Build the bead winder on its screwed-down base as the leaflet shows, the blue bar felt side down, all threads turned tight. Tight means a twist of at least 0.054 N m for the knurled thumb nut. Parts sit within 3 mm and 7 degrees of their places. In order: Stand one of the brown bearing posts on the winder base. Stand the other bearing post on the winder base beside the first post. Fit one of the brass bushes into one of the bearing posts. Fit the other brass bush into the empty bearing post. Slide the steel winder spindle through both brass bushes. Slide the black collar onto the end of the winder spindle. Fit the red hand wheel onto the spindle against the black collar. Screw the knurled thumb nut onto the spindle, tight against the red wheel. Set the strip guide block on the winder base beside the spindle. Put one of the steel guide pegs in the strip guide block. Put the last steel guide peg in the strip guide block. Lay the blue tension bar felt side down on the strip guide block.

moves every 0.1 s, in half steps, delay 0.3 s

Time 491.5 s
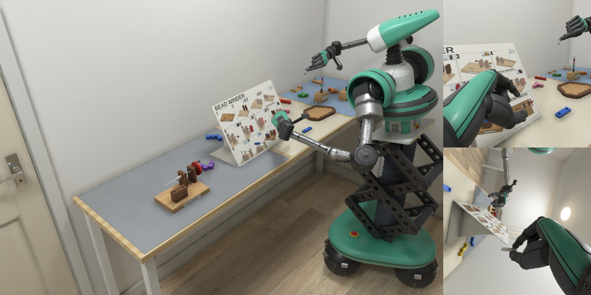C530 R609679751409541494498481402000t515539624i516557625m507545565r490542557l478542552e733648780 L569711667536564567541554427016t515475624i515431626m506457574r490460566l479461559e630714578

R531560471515492465500
R531558471515494465500e469466483
R527556473515494465500e466476487
R521546478512494473500e468488492
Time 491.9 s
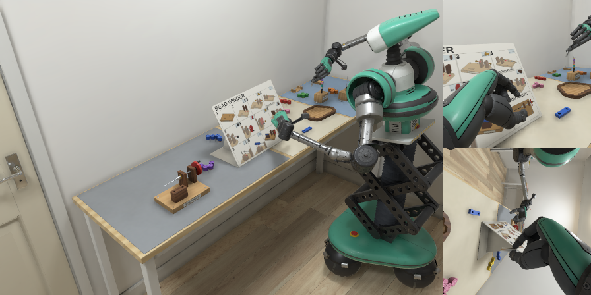C530 R615692744422563494500491400000t515539624i516557625m507545565r490542557l478542552e729638776 L569711667537564568541554427016t515475624i515431626m506457574r490460566l479461559e630714578

R515532485509496481500e475492493
R509516492504498489500
hold
hold
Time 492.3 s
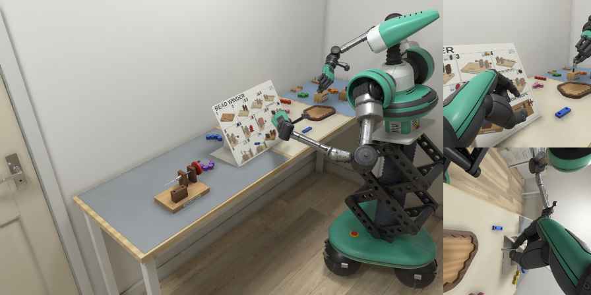C530 R621704739439579498504500400000t515539624i516557625m507545565r490542557l478542552e723633774 L569711667536564568541554427016t515475624i515431626m506457574r490460566l479461559e630714578

hold
hold
B500502500
B500505500
B499508500
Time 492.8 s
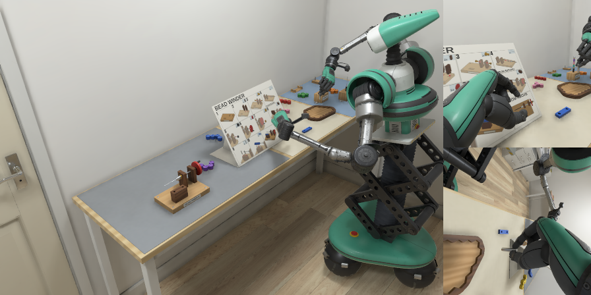C530 R622706738443582499505502400000t515539624i516557625m507545565r490542557l478542552e721632773 L569711667536564567541554427016t515475624i515431626m506457574r490460566l479461559e630714578

B499512500
B499516500
B499520500
B498523500
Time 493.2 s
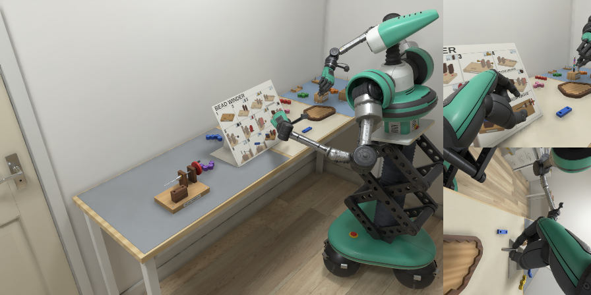C530 R621706737443582499505502400000t515539624i516557625m507545565r490542557l478542552e720632772 L567711666536564567541554426016t515475624i515431626m506457574r490460566l479461559e629714577

Rt502507498 B498527500
B498530500
B498533500
B498536500
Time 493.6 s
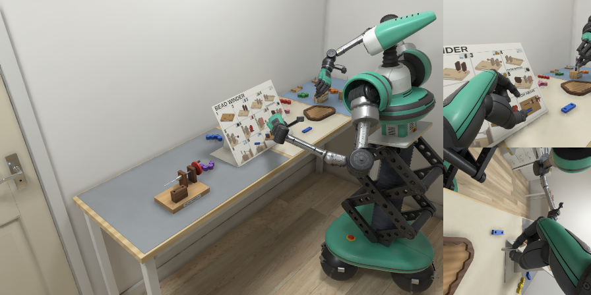C530 R615706730443582499505502400000t515539624i516557625m507545565r490542557l478542552e715632766 L562711659536564567541554426016t515475624i515431626m506457574r490460566l479461559e624714571

B497540500
B497543500
B497545500
B497548500
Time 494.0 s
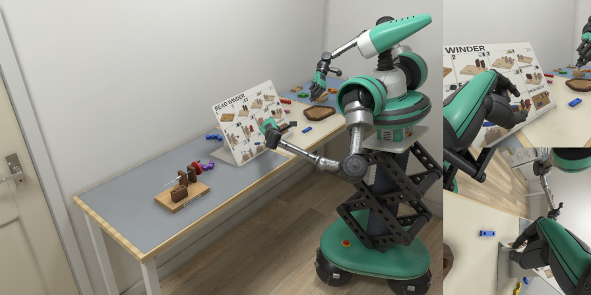C530 R605706720443582499505502400000t516539624i516557625m507545565r490542557l478542552e705632756 L552711649536564567541554426016t515475624i515431626m506457574r490460566l479461559e615714561

B497550500
B497553500
B496555500
B496557500
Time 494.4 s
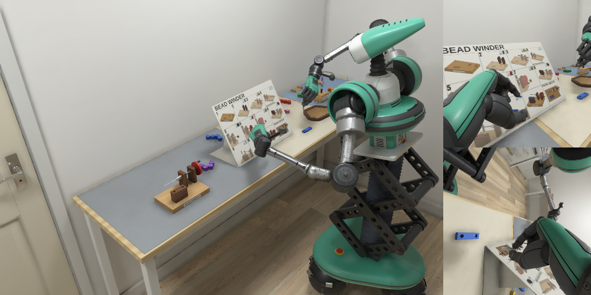C530 R592706706443582499505502400000t516539624i516557625m507545565r490542557l478542552e693632743 L539711635536564567541554426016t515475624i515431626m506457574r490460566l479461559e602714548

B496558500
B496559500
R500500500 B496561500
B496562500
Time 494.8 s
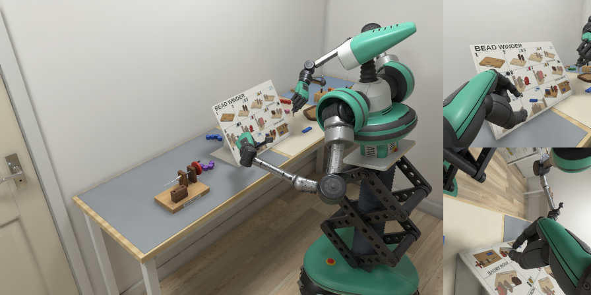C530 R577706689443582499505502400000t516539624i516557625m507545565r490542557l478542552e678632726 L523711618536564568541554427016t515475624i515431626m506457574r490460566l479461559e587714531

B496563500
B495563500
Rt499507498 B496564500
B496564500
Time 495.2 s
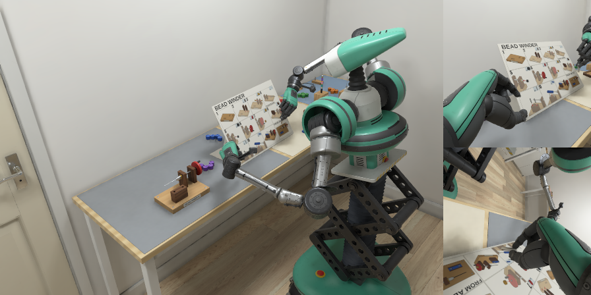C530 R560706670443582499505502400000t516539624i516557625m507545565r490542557l478542552e660632708 L506711599536564567541554426016t515475624i515431626m506457574r490460566l479461559e570714513

B496564500
B495563500
B496563500
B496562501
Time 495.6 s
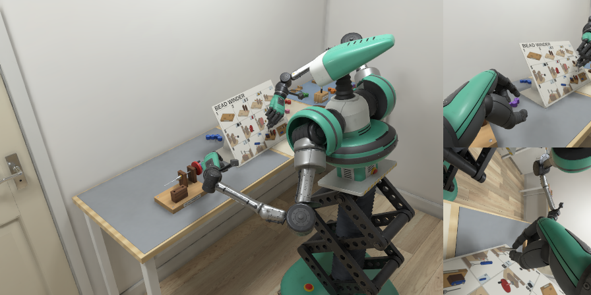C530 R542706651443582499505502400000t515539624i516558625m507545565r490542557l478542552e643632688 L488711580536564567541554427016t515475624i515431626m506457574r490460566l479461559e552714493

B496562501
B496560500
B496559499
B496557500
